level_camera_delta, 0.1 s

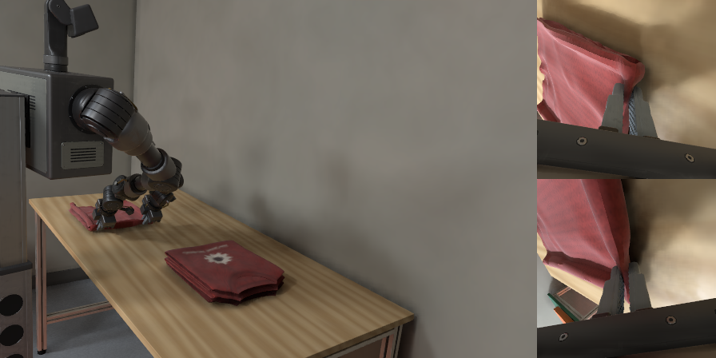R -613 642 1752, -41 74 53, 45 67 -59, 8. L -463 641 1871, -42 74 53, 45 68 -58, 9. Base. Camera 665, 2 22 98, 100 -10 0

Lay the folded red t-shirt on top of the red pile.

R500498499500500500497 L500498500500500500499 B500500500
